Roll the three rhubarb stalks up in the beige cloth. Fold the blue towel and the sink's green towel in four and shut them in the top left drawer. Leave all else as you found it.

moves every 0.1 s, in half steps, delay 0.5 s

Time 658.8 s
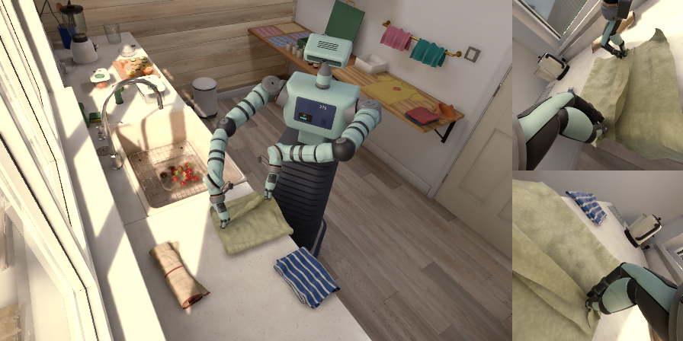C542 R481784476496600498541500409000t513531605i518541605m502539605e478722568 L528775511500600499518501598000t514463603i517452605m504456604e596701508

R501478506
R500486504
hold
hold
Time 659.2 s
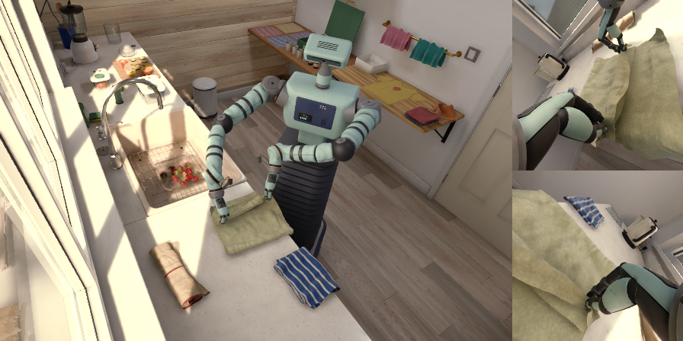C542 R480778478496600498541500409000t513531605i518541605m502539605e474719570 L528774511500600499518501598000t514463603i517452605m504456604e596701508

hold
R499496509501500502500 L501498506503500501500
R495498518503500503500 L499498513504500500500
R490498522505500502500 L496498517
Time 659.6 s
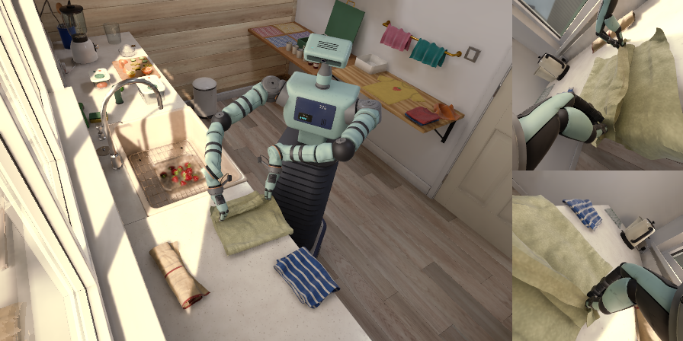C542 R479775478496600498541500409000t513531605i518541605m502539605e473717571 L528775511500600499518501598000t514463603i517452605m504456604e596701508

R489498524505500502500 L495500519504500498500t501486493
R490498526505500502500 L493500520
R488498527506500504500 L495500519504500500500
R487498525506500504500 L497500519504500500500
R491498524505500502500 L496500517504500500500
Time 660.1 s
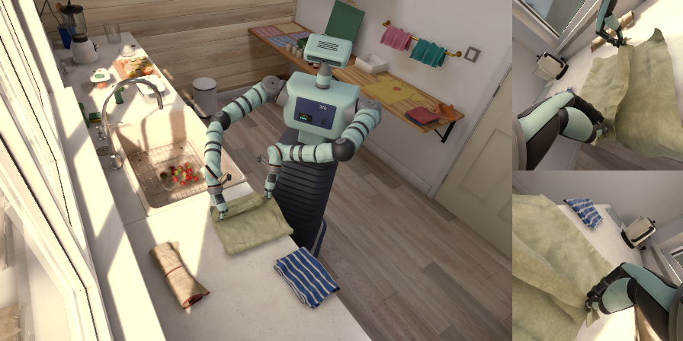C542 R478775480495600500541502409000t513531605i518541605m502539605e471717573 L527775512500600501518499598000t514463603i517452605m504456604e595701509

R492498521505500502500 L496498515
R492498517e496494502 L497498514502500499500
R496498511503500501500e499494498 L501498508502500499500
hold
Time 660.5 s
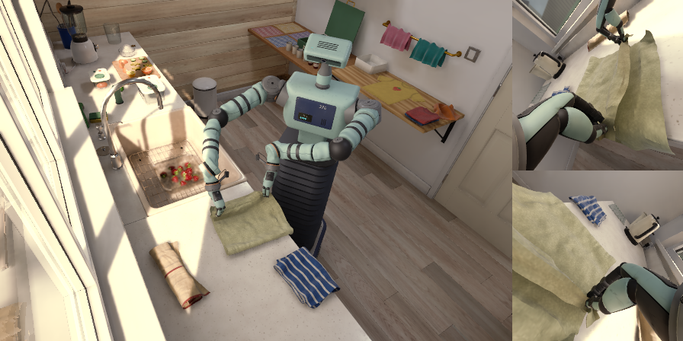C542 R474776486492600504541507409000t513531605i518541605m502539605e468715576 L526775517501600504518496598000t514463603i517452605m504456604e593702510

hold
hold
R502500504503500501500 L502500504503500501500
R499506507505500502500 L499506507506500499500
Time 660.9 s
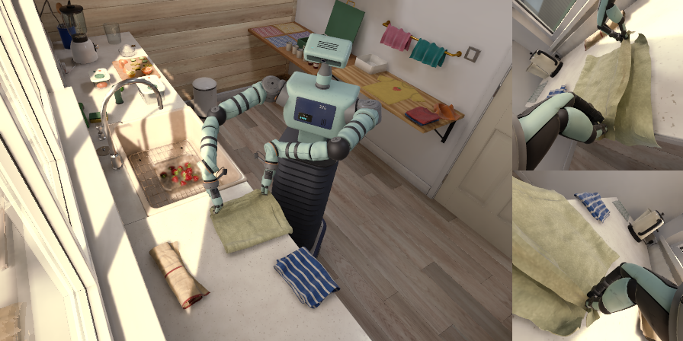C542 R472776490491599507541510409000t513531605i518541605m502539605e467714578 L524776520501600506518494598000t514463603i517452605m504456604e591702511

R499510507506500504500 L499510509508500499500
R499510507506500504500 L499510509506500499500
R497508508505500502500 L499510509506500499500
R496508511503500503500 L498508512
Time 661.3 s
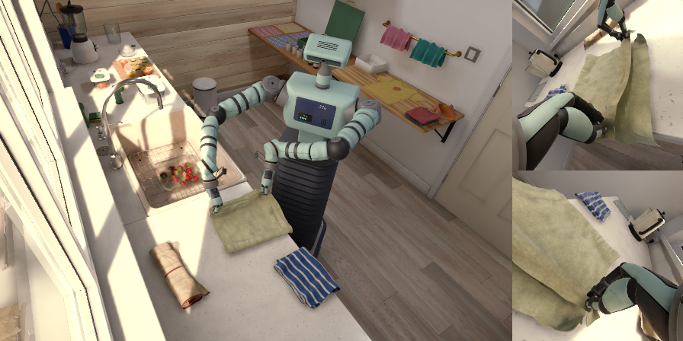C542 R472776490491599508541511409000t513531605i518541605m502539605e467714578 L524776520501600507518493598000t514463603i517452605m504456604e592703511

R497506512 L498506512
R495504513 L499506513
R493504514 L498506516
R493502514 L497506514
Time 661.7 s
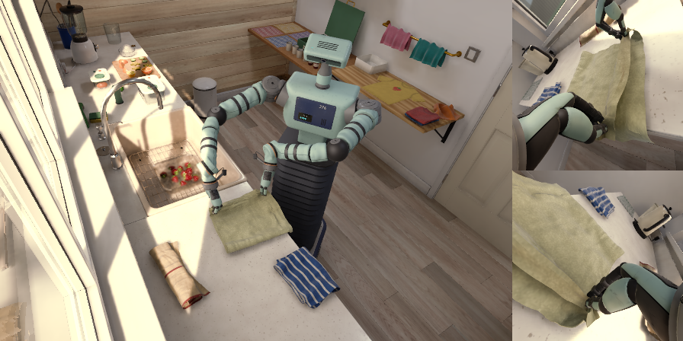C542 R471779491489599512541516410000t513531605i518541605m502539605e468715577 L523779521502599512518488598000t514463603i517452605m504456604e591706512

R493500514 L498504512
R494500511 L498504512
hold
hold
